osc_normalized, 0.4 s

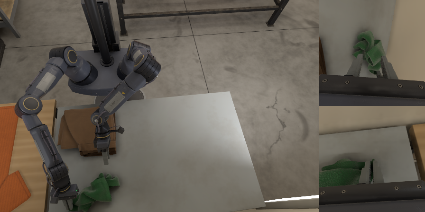R 787 -199 842, 62 0 -79, 0 -100 0, 5. L 603 -1 947, 71 0 -71, 71 0 71, 40. Base. Camera 853 183 1998, -44 9 -89, 12 99 4

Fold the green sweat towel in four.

[-0.067, 0.056, 0.240, 0.000, 0.000, 0.000, 0.98, 0.000, 0.000, 0.000, 0.000, 0.000, 0.000, 0.27, 0.000, 0.000, 0.000]
